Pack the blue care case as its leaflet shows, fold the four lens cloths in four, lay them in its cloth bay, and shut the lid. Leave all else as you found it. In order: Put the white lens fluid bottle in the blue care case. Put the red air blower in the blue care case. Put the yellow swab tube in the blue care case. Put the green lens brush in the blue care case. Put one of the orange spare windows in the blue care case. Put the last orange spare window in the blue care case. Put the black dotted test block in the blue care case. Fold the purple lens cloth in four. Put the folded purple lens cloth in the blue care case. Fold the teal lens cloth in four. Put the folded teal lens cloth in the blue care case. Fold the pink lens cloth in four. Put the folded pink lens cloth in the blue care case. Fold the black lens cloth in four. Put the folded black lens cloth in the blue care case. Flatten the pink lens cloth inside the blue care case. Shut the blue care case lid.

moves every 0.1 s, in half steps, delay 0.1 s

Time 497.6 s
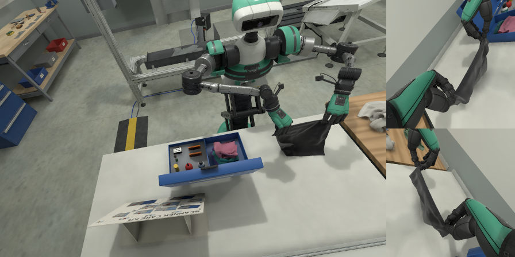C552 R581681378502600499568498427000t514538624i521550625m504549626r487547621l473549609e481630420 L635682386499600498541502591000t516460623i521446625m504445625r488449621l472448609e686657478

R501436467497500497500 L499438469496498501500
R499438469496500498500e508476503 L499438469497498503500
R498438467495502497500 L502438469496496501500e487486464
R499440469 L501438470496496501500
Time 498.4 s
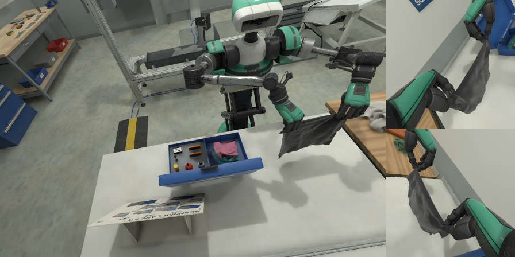C552 R581658365505600495567493426000t514538624i521550625m504549626r487547621l473549609e485623420 L635659373497600493538508592000t516460623i521446625m504445625r488449621l472448609e681653463

R500472487497500500500 L500472487
R499486493 L500484494
R499494498499500498500
R500500500
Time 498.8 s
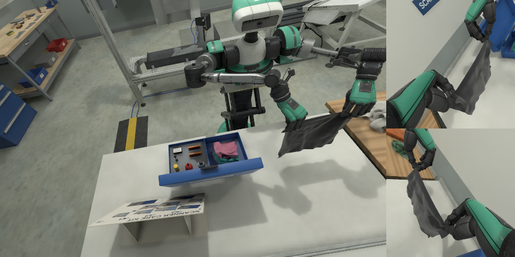C552 R581654363506600494567491426000t514538624i521550625m504549626r487547621l473549609e486622420 L635655371497600492538508592000t516460623i521446625m504445625r488449621l472448609e679652461

hold
hold
L500500500
hold
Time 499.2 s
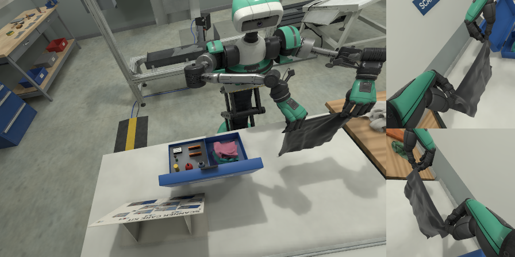C552 R581654363506600494567491426000t514538624i521550625m504549626r487547621l473549609e486622420 L635655371497600492538508592000t516460623i521446625m504445625r488449621l472448609e679652461

hold
hold
hold
hold
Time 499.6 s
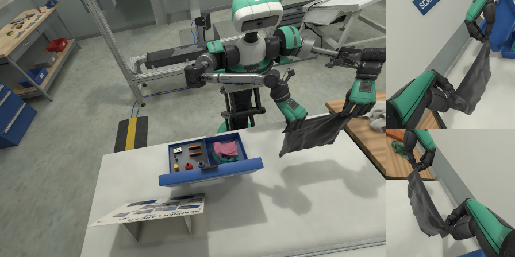C552 R581654363506600494567491426000t514538624i521550625m504549626r487547621l473549609e486622420 L635655371497600492538508592000t516460623i521446625m504445625r488449621l472448609e679652461

hold
hold
hold
hold
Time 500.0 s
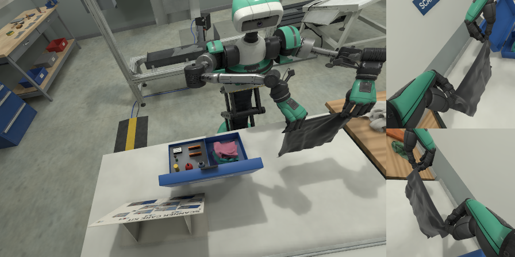C552 R581654363506600494567491426000t514538624i521550625m504549626r487547621l473549609e486622420 L635655371497600492538508592000t516460623i521446625m504445625r488449621l472448609e679652461

hold
hold
hold
hold
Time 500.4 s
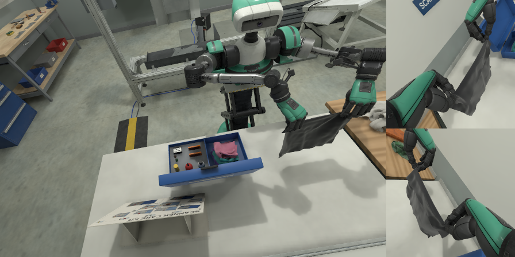C552 R581654363506600494567491426000t514538624i521550625m504549626r487547621l473549609e486622420 L635655371497600492538508592000t516460623i521446625m504445625r488449621l472448609e679652461

hold
hold
hold
hold
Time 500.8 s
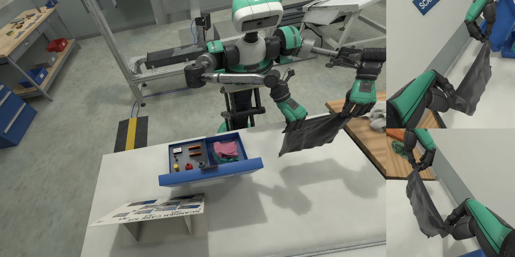C552 R581654363506600494567491426000t514538624i521550625m504549626r487547621l473549609e486622420 L635655371497600492538508592000t516460623i521446625m504445625r488449621l472448609e679652461

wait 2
R501500486499500498500 L501500486497498503500
R502502472497502497500 L503502473494498502500
R503504461495502497500 L504504462494500502500
R505506456493500495500 L505506456493500504500
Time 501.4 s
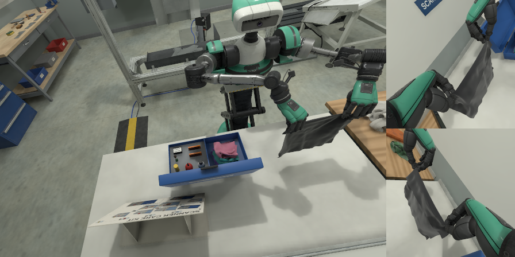C552 R582655359507599493566490426000t514538624i521550625m504549626r487547621l473549609e487624419 L636655368496599490537511592000t516460623i521446625m504445625r488449621l472448609e678652459

R503506455492500494500 L505504454493498504500
R503504455492502494500 L505504454491498502500
R503502455492502494500 L506504455491500502500
R505504456493502495500 L506504455490500503500
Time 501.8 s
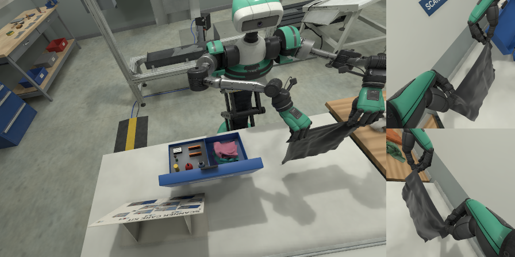C552 R583656350511599487565483426000t514538624i521550625m504549626r487547621l473549609e490626418 L637656358494599485536517592000t516460623i521446625m504445625r488449621l472448609e675653455

R503506455493500495500 L506506455490498503500
R503506455492500494500 L505506456491498502500
R505510456492502494500 L505510456494498502500
R503516458 L503514458494498502500
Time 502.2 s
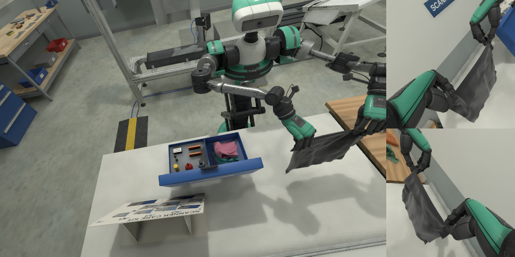C552 R584657340515597483564477427000t514538624i521550625m504549626r487547621l473549609e494629416 L638658349492597479535522591000t516460623i521446625m504445625r488449621l472448609e672654451

R503520461496502495500 L503520461494498502500e487502488
R503524463496502495500 L506524464494498502500
R504528470496502498500 L504526470
R501532480497502500500 L501532480497498500500
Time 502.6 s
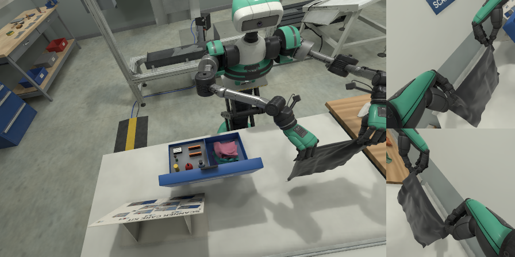C552 R585661332518596480563474427000t514538624i521550625m504549626r487547621l473549609e498633415 L639662340490596476534526590000t516460623i521446625m504445625r488449621l472448609e669655448

R502536493 L502536493
R500540506 L500540503
R499540514501500502500 L499540514502500499500
R496538520503500503500 L497538521
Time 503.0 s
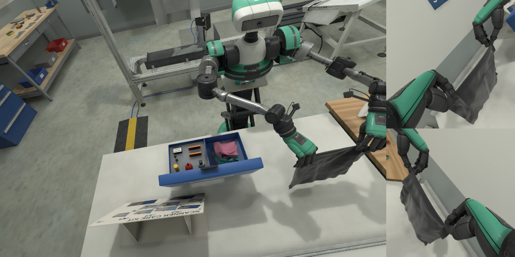C552 R585669331517596479562473426000t514538624i521550625m504549626r487547621l473549609e497636414 L639670339491596475533527591000t516460623i521446625m504445625r488449621l472448609e669659450

R495536525505500503500 L497536527504500499500
R495534531505500503500 L494534529507500499500
R496530535507500505500 L495530534509500498500
R494528536507500505500 L493528535507500496500
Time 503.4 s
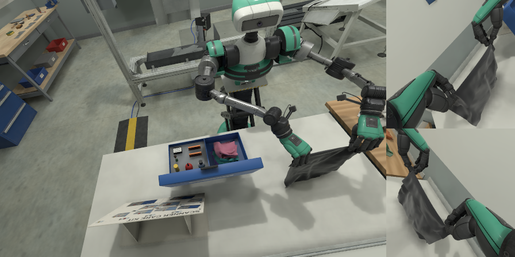C552 R584677336515597483563477426000t514538624i521550625m504549626r487547621l473549609e494637415 L638677345492597478533523591000t516460623i521446625m504445625r488449621l472448609e672662454

R494526536507500505500e483494504 L494528536507500496500
R494528536505500506500 L493528538509500498500
R497528537505500506500 L493528538509500498500e517500523
R496528535507500505500 L493526535509500498500
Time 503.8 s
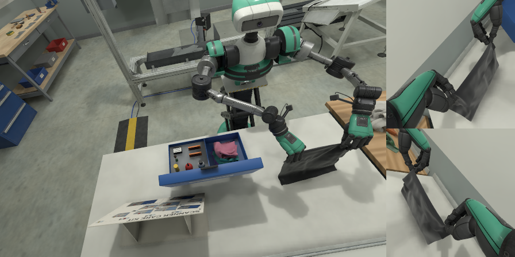C552 R583683344511598487563483425000t514538624i521550625m504549626r487547621l473549609e490636415 L637684353494599484534517593000t516460623i521446625m504445625r488449621l472448609e676663459

R494528536507500505500 L493528535509500498500
R493530538507500505500 L493530538509500498500
R494528536507500505500 L493528538507502496500
R496528535507500505500 L494528536507500496500
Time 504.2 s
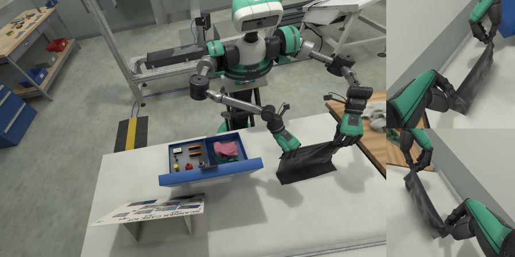C552 R582689352508599491564488424000t514538624i521550625m504549626r487547621l473549609e487637416 L635689360496599489534512593000t516460623i521446625m504445625r488449621l472448609e678664463

R497528537508500506500 L494530536509500498500
R496528538508500506500 L494528536509500498500
R494526539508500506500 L494526536509500498500
R493526538508500506500 L493526538510500497500
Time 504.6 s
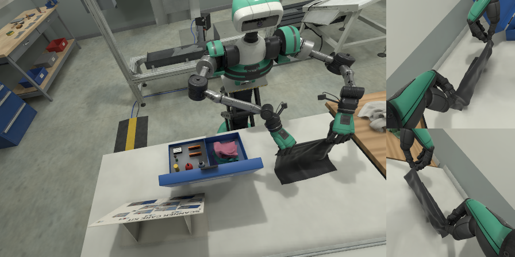C552 R581694359504600496564494423000t514538624i521550625m504549626r487547621l473549609e486638417 L634695368498600495534506594000t516460623i521446625m504445625r488449621l472448609e680664467

R494526536509500508500 L493524538510500497500
R496524538509498508500 L493524538512500495500
R496524541509498508500 L493524538512500495500
R494524539509500508500 L491524539512502495500
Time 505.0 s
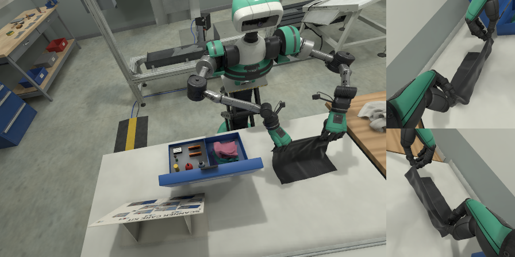C552 R579700367499600502565502424000t514538624i521550625m504549626r487547621l473549609e485638417 L633700376501600502534498594000t516460623i521446625m504445625r488449621l472448609e682665470

R494524539509500508500 L491524539512500495500
R494524539509500508500 L493524538513500497500
R494524539511500509500 L493524538513500497500
R496524538511500509500 L493524538512500495500
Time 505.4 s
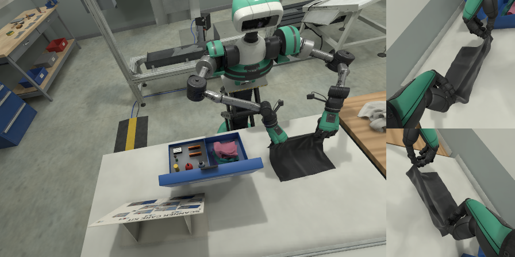C552 R577705376493599508564511424000t514538624i521550625m504549626r487547621l473549609e485639417 L631706384503599511534489593000t516460623i521446625m504445625r488449621l472448609e683665472

R497524539509500508500 L491524539512500495500
R496522541509500508500 L491522539512500495500
R494520542511500509500 L493520541512500495500
R496518541512500508500e504496499 L493520541512500495500
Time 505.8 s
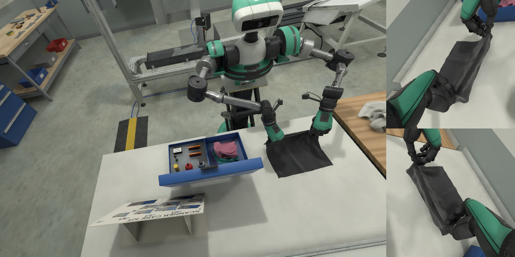C552 R576710384487598515563520425000t514538624i521550625m504549626r487547621l473549609e486640416 L630710392507598519534480592000t516460623i521446625m504445625r488449621l472448609e684665475

R494518539511500506500 L493518541513500497500
R494514536509500508500 L492514536513500497500
R495512531508500506500 L494510529510500497500
R497508521507500505500 L495508522507500496500
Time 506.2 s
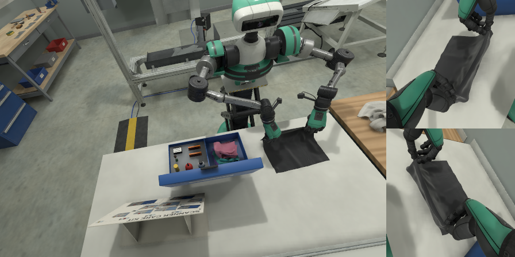C552 R575713392482596522562529427000t514538624i521550625m504549626r487547621l473549609e487639416 L628714400509596527533472590000t516460623i521446625m504445625r488449621l472448609e684665476

R498504513
R500500506501500502500
hold
hold
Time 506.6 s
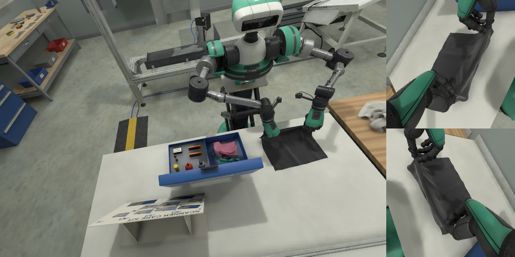C552 R574714395480595524561531427000t514538624i521550625m504549626r487547621l473549609e487639416 L628715403510595529532469589000t516460623i521446625m504445625r488449621l472448609e684665476

hold
hold
R501490489499500498500 L499490490498500501500
R500480476495500497500 L499478480494498502500
R498470464492500494500 L501468470491496502500e498490489
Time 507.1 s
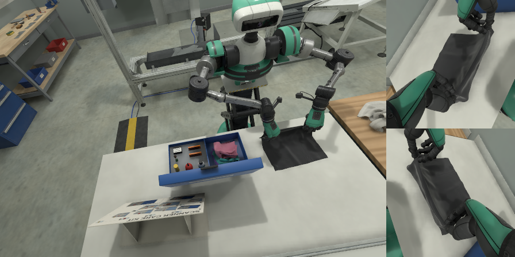C552 R575712392481596523562530427000t514538624i521550625m504549626r487547621l473549609e487639416 L628713401510596528532471590000t516460623i521446625m504445625r488449621l472448609e684665475

R499464462492500494500 L501464465490496503500
R499462459492500494500 L500460460490496503500
R499462456492500494500 L500462460490496503500
R499462456491500492500 L501460462490496503500
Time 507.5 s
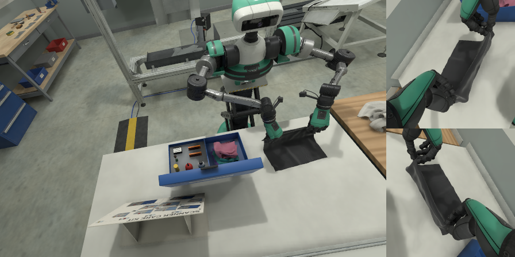C552 R575705384485597517563523426000t514538624i521550625m504549626r487547621l473549609e485637417 L628705393507598521530478593000t516460623i521446625m504445625r488449621l472448609e683664472

R499462456491500492500 L501462462488496505500
R500462457491500492500 L500462460487496503500
R500462457492500494500 L503462461489494502500
R500464457492500494500 L504462459489494502500
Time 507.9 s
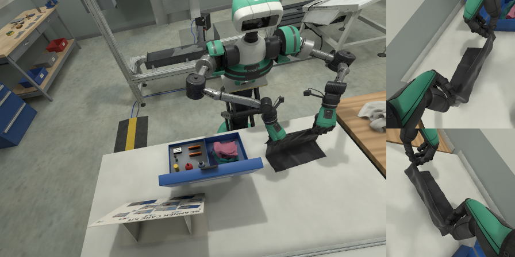C552 R575697374491599511564515424000t514538624i521550625m504549626r487547621l473549609e484636417 L628698384504599513527486595000t516460623i521446625m504445625r488449621l472448609e681663468

R502466456492500494500 L504464459490496503500
R503466455491500492500 L504464459490496503500
R506464455491500492500 L504464459489496502500
R505464456491500492500 L506464458489496502500
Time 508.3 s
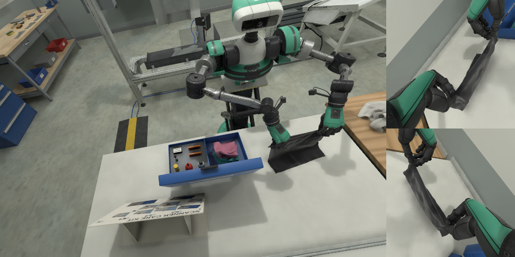C552 R576690365496600505564507424000t514538624i521550625m504549626r487547621l473549609e485635417 L629690375502600506524494597000t516460623i521446625m504445625r488449621l472448609e679663464

R505466456492500494500 L504464459489496502500
R503466455492500494500 L504464459489496502500
R503466455492500494500 L504466459489496502500
R503466455491500492500 L506464458489496502500
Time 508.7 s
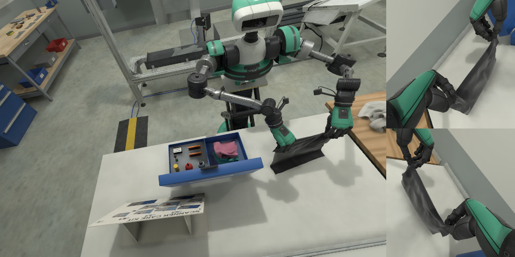C552 R577683355500600500565500424000t514538624i521550625m504549626r487547621l473549609e487634417 L630683366500600499522501598000t516460623i521446625m504445625r488449621l472448609e677662460

R505464456491500492500 L504464459489496502500
R505464456491500492500 L504464459489496502500
R502466456490502495500 L504464459490496503500e489486481
R505468456490502495500 L506470458489496502500
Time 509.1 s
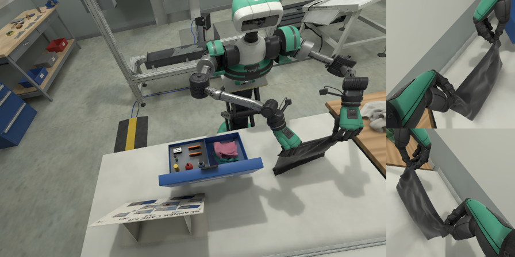C552 R578676346505600494564492424000t514538624i521550625m504549626r487547621l473549609e490634416 L631676357498600491519509598000t516460623i521446625m504445625r488449621l472448609e674660455

R505470456491500492500 L504478459489494502500
R503488458491500492500 L501500470490492503500
R501510465492500494500 L498522486494492502500
R498528489 L495536507
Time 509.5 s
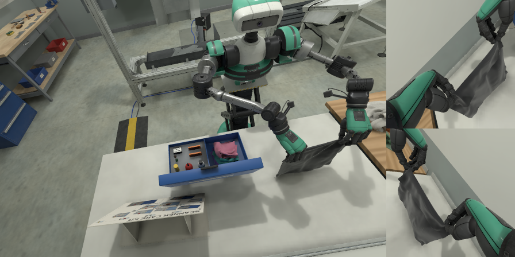C552 R580674337510599488563485424000t514538624i521550625m504549626r487547621l473549609e494635415 L632676351497599485514515598000t516460623i521446625m504445625r488449621l472448609e672660453

R495534512501498502500 L492538525504498499500
R491540529504498505500e481504503 L489540536507498499500
R490540535507500505500e480502504 L487540540509498498500
R490542538507500505500e480504504 L489540539509498498500
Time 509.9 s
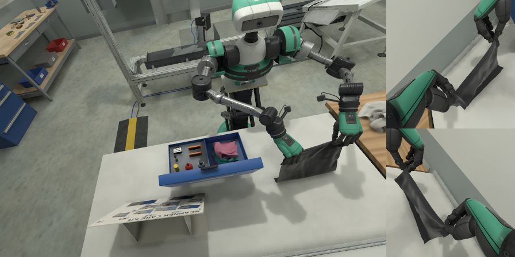C552 R578682341508599490564487425000t514538624i521550625m504549626r487547621l473549609e490637415 L630684357498599489513512598000t516460623i521446625m504445625r488449621l472448609e674663457

R490542538508498506500e483504504 L489538536509500498500
R490540538508498506500 L489538536507500499500
R489542539508500506500 L487540537508500501500
R489542539508500506500 L487538537513500500500
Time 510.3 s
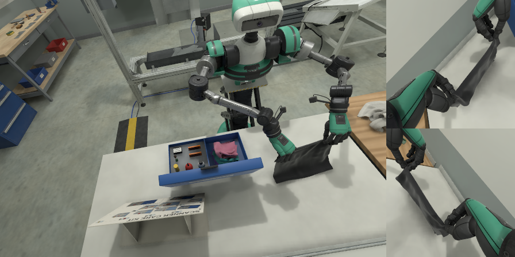C552 R576690349504600496565494424000t514538624i521550625m504549626r487547621l473549609e487638416 L628692365499600494513506599000t516460623i521446625m504445625r488449621l472448609e676665461

R489540539509498508500 L487536537514500498500
R489538539512498511500 L487536537516500497500
R490536540513500512500 L486536539517500498500
R490534540515500511500 L487536540519500497500
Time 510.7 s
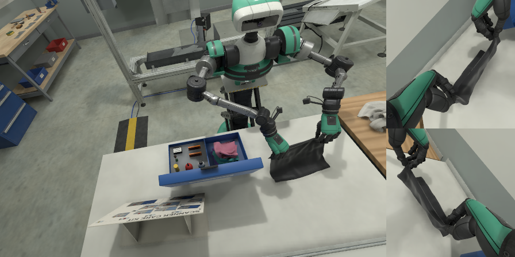C552 R573698357497600503566504425000t514538624i521550625m504549626r487547621l473549609e485639417 L625699373500600505512495599000t516460623i521446625m504445625r488449621l472448609e677667462

R491534542516500513500 L487534540519500497500
R488534542516500513500 L487534540519500497500
R488536542515500514500 L486534539520500499500
R489534539515500514500 L486532539520500499500
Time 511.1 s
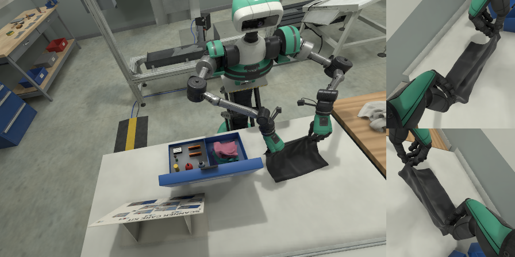C552 R570706366489598513565518426000t514538624i521550625m504549626r487547621l473549609e485640417 L622707382502598518512482598000t516460623i521446625m504445625r488449621l472448609e676668462

R491532539516500513500 L487530537519500497500
R491528539516500513500 L489528536519500497500e498500494
R492526536516500513500 L489524533519500497500
R492520531513500512500 L491518529519500497500
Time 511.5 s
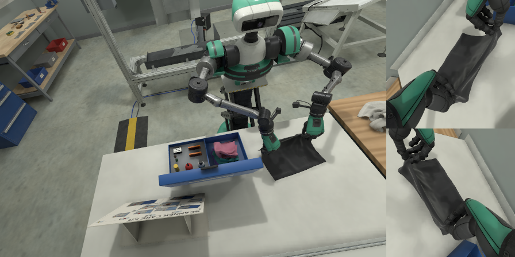C552 R568712375479595524562532429000t514538624i521550625m504549626r487547621l473549609e487641416 L620713389504595531512469594000t516460623i521446625m504445625r488449621l472448609e676669462

R494516526512500511500 L492516525517500498500
R495512522509500508500 L494514518511500498500
R496510517508500506500 L495510515509500498500
hold
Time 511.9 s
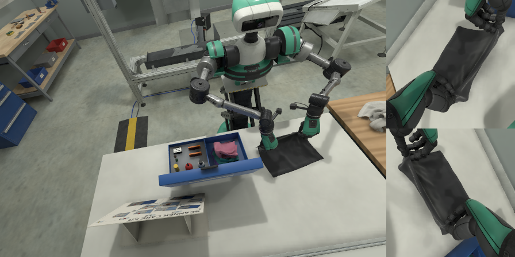C552 R567714379474592530560540431000t514538624i521550625m504549626r487547621l473549609e488642415 L618715394505592540511460591000t516460623i521446625m504445625r488449621l472448609e675670460

L498500504503500500500
R500500500 L500500500
hold
hold
hold
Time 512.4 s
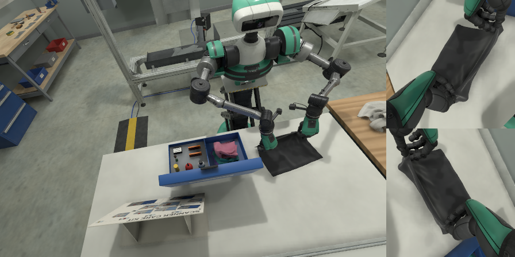C552 R566715380473591531560541431000t514538624i521550625m504549626r487547621l473549609e488642415 L618716394505591541511459590000t516460623i521446625m504445625r488449621l472448609e674670460

hold
R500508500 L500506500
R500516500 L500514500
R500520500 L500520500
R499518498 L500520497
R500516497499500498500 L500516497497500500500
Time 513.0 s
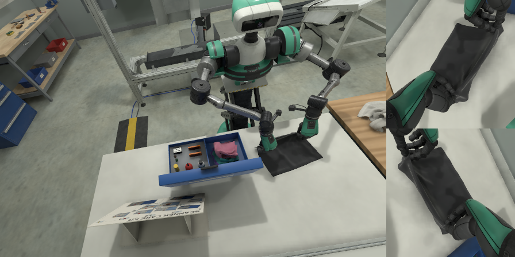C552 R566718380473591531560541431000t514538624i521550625m504549626r487547621l473549609e489644415 L618719394505591541511459590000t516460623i521446625m504445625r488449621l472448609e674671461

R500514497496500498500 L500514497496500501500
R500510497495500497500 L502510499493500501500
R500508497493500495500 L502510499493500501500
R500508497495500494500 L502508496493500501500
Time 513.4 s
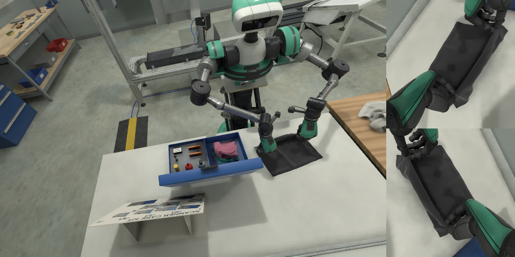C552 R567721379475592529561538430000t514538624i521550625m504549626r487547621l473549609e488645415 L619721394505593538511462592000t516460623i521446625m504445625r488449621l472448609e675672462

R500508497495500494500 L502508496493500501500
R500508497495500494500 L502506496491500502500
R502508496493500495500 L502506499491500502500
R502508496493500495500e494496502 L503506497493500501500
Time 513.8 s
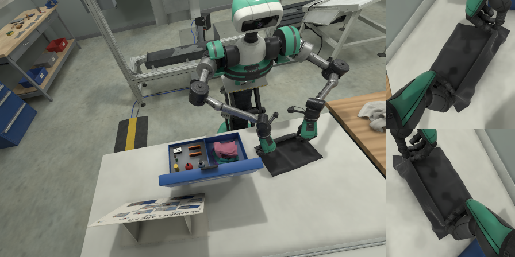C552 R567722378479594525562533429000t514538624i521550625m504549626r487547621l473549609e486646416 L619723392503594533512467594000t516460623i521446625m504445625r488449621l472448609e676672464

R499506496493500495500 L502508496493500501500
R499506496493500495500 L502508496493500501500
R500508497495500494500 L500508497492500499500
R500508497496500495500 L500506497493500501500
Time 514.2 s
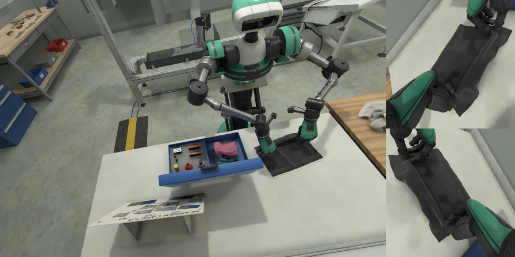C552 R567724377482596521563527428000t514538624i521550625m504549626r487547621l473549609e485646416 L619725392503596528512472595000t516460623i521446625m504445625r488449621l472448609e677673466

R500506497495500497500 L500506497493500501500
hold
hold
hold
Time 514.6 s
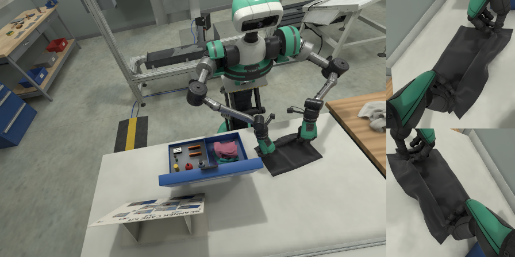C552 R567725376484597518564524427000t514538624i521550625m504549626r487547621l473549609e484646417 L619726391503597524512476596000t516460623i521446625m504445625r488449621l472448609e677673467

R500496497 L502498499
R502486496499500498500 L503486497
R502472493497500497500 L503472495496500501500
R502456490496500495500 L503456492493500501500
R502446487495500494500 L504444489493500501500
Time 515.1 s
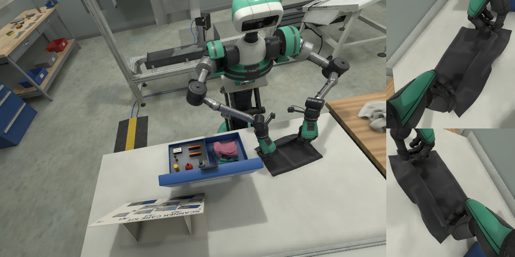C552 R568722375485597517564522427000t514538624i521550625m504549626r487547621l473549609e483645417 L620723390502597522512478597000t516460623i521446625m504445625r488449621l472448609e678672467

R504438486493500495500 L505436485493500501500
R504434483493500495500 L506434482490500501500
R504434480493500495500 L506434479490500501500
R506436476493500492500 L506436476490500501500
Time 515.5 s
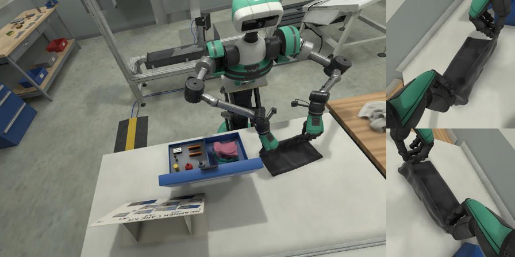C552 R569709372489599512565517426000t514538624i521550625m504549626r487547621l473549609e481640418 L621710386502599516512484598000t516460623i521446625m504445625r488449621l472448609e678668466

R506440474493500492500 L508438472491500502500e501478489
R505440469492500494500 L508440469491500502500
R507442468492500494500 L510442465489500502500
R508444464492502494500 L510444465489500502500
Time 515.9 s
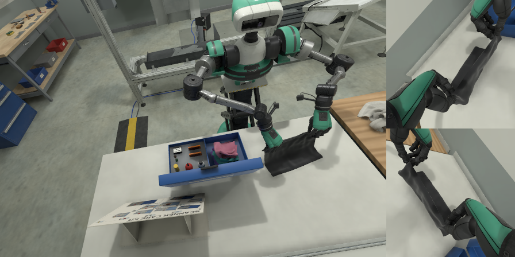C552 R570697366494600507565510425000t514538624i521550625m504549626r487547621l473549609e481637418 L622697380501600510512490599000t516460623i521446625m504445625r488449621l472448609e678664463

R508444464491502492500 L508444464489500502500
R508442464491500492500 L508444464490502501500
R506444464492500494500 L510442462490502501500
R507444465492500494500 L510442462489500502500
